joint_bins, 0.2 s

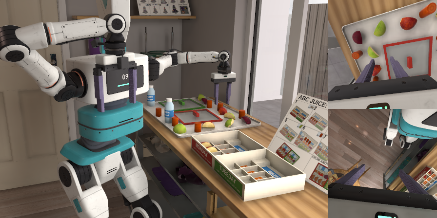R joints 146 48 -108 116 -46 97 -115, 316 -197 1097, 0 0 -100, 0 100 0, 128. L joints 86 115 -81 93 -88 95 -55, 211 658 904, 0 0 -100, -55 -83 0, 58. Torso joints 299. Base. Camera 1111 -876 1394, -63 72 -29, 75 66 0

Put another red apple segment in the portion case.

128 128 128 127 128 129 128 255 131 125 124 97 123 128 152 116 127 128 128 128
